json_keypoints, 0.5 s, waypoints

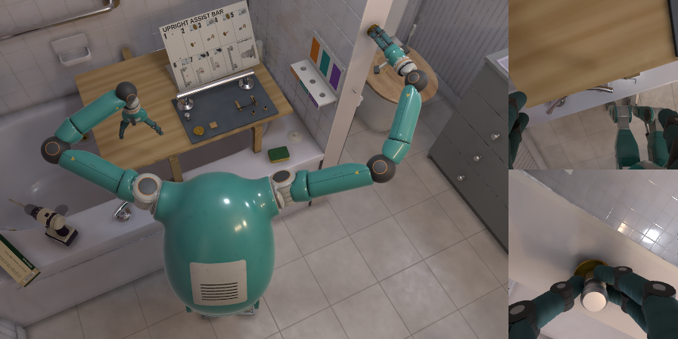R 520 -568 1320, 93 36 0, -20 51 84, 12, tips 0 -16 145, 12 9 145, -12 16 146. L 398 292 974, 0 0 -100, 1 -100 0, 126, tips 0 75 145, 12 -74 147, -12 -74 147. Base. Camera -623 -63 2329, 52 -5 -85, -6 -100 2
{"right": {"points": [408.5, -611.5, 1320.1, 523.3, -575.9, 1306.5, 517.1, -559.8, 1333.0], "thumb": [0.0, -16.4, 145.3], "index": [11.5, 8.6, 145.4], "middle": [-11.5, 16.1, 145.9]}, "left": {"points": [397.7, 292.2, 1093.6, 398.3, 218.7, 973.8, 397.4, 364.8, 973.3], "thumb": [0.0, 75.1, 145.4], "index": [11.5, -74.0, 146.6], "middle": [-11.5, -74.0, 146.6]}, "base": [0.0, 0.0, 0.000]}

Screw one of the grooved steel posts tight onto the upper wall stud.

{"right": {"points": [407.7, -609.5, 1323.6, 518.6, -563.3, 1315.4, 521.1, -570.2, 1334.0], "thumb": [0.0, 2.0, 137.0], "index": [11.5, 0.5, 141.8], "middle": [-11.5, 0.3, 139.6]}, "left": {"points": [397.9, 291.6, 1092.6, 398.3, 218.6, 972.6, 397.9, 364.7, 972.7]}, "base": [-0.4, -0.2, 0.000]}
